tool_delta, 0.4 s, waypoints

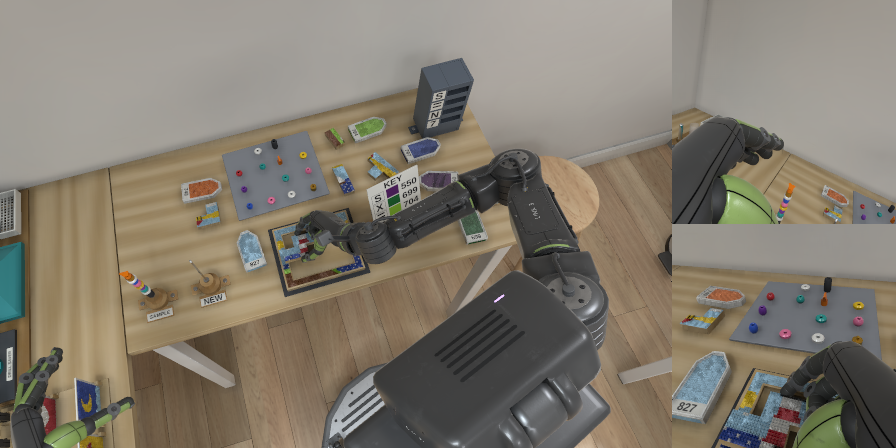R -113 997 429, -60 78 -18, -27 1 96, 33, tips 15 13 124, 15 79 126, 6 45 63, -10 42 56, -22 41 51. L -359 670 91, 33 53 78, 84 21 -50, 96, tips 15 12 123, 21 -106 124, 4 -106 125, -13 -107 122, -28 -104 102. Base. Camera 1044, -3 90 43, 100 4 0

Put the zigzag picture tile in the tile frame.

R493493493500496502486t500510499i501490499m500500500r500500500l500500500 L500500500 B500499500
